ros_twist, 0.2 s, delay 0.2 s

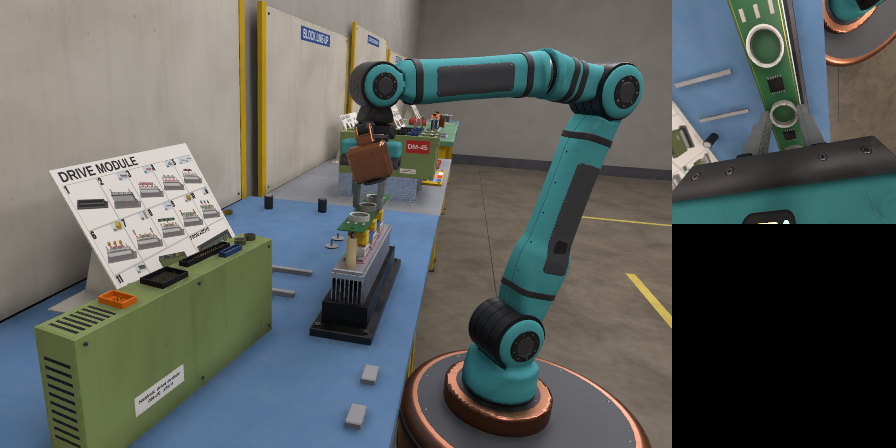R 396 188 201, 0 0 -100, -100 8 0, 36. Camera 297 1130 433, 16 -95 -28, -98 -18 4

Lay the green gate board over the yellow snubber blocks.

twist: {linear: {x: -0.001, y: 0.000, z: -0.027}, angular: {x: 0.00, y: 0.00, z: 0.00}}
gripper: {position: 0.000}
